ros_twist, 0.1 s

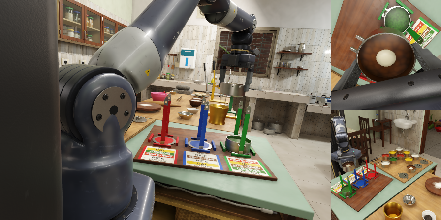R 537 -357 267, 1 1 -100, -70 -71 -1, 95. Base. Camera -231 -127 316, 98 3 -22, 5 -99 9

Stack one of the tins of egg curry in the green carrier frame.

twist: {linear: {x: -0.047, y: -0.143, z: -0.033}, angular: {x: 0.00, y: -0.02, z: 0.05}}
gripper: {position: 0.084}
cmd_vel: {linear: {x: 0.000, y: 0.000}, angular: {z: 0.00}}
